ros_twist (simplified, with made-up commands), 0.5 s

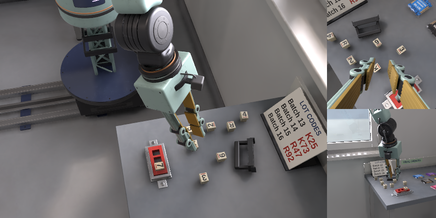R 866 222 94, 24 30 -92, 73 -69 -3, 35. Camera 1249 53 836, -54 13 -83, 21 98 1

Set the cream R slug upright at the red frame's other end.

twist: {linear: {x: -0.036, y: 0.100, z: -0.001}, angular: {x: -0.06, y: -0.10, z: -0.69}}
gripper: {position: 0.035}
